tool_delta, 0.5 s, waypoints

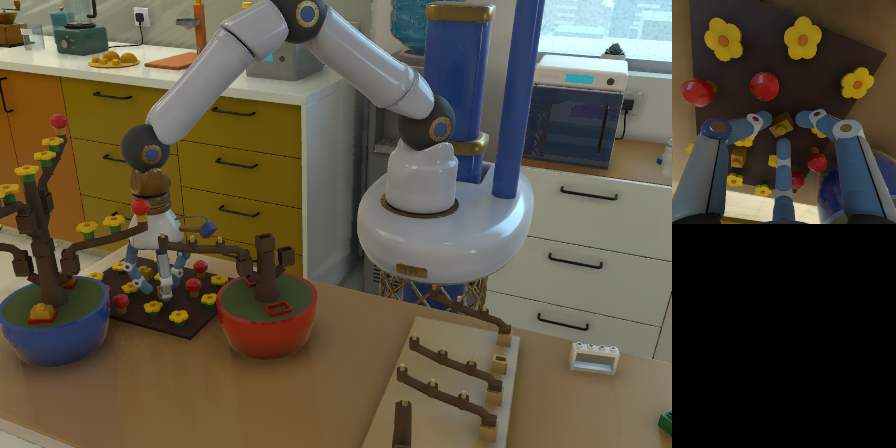R -293 552 919, 0 100 0, -56 0 -83, 33, tips 0 -24 146, 21 12 146, -22 12 146. Base. Camera 585, 1 42 91, 100 -1 0

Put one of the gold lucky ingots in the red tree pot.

R500500502500500499492t500504500i497498500m504498500 B500500500
